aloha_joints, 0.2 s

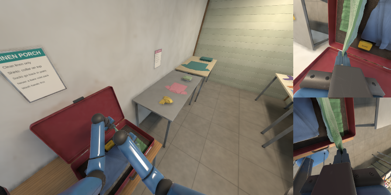R joints -48 23 93 -26 -112 -15, 468 86 327, 32 -25 -91, 73 -56 41, 6. L joints 12 19 97 13 -95 -137, 615 280 322, 40 -14 -90, -69 59 -40, 4. Torso joints 840. Base. Head 0 38. Camera 117 0 1019, 79 0 -62, 0 -100 0
[0.213, 0.339, 1.698, 0.229, -1.653, -2.396, 0.04, -0.846, 0.398, 1.630, -0.453, -1.955, -0.260, 0.07, 0.840, 0.000, 0.000, 0.000, 0.002, 0.662]

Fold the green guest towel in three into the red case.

[0.212, 0.340, 1.697, 0.227, -1.655, -2.396, 0.02, -0.845, 0.398, 1.631, -0.451, -1.955, -0.260, 0.07, 0.840, 0.000, 0.000, 0.000, -0.001, 0.662]
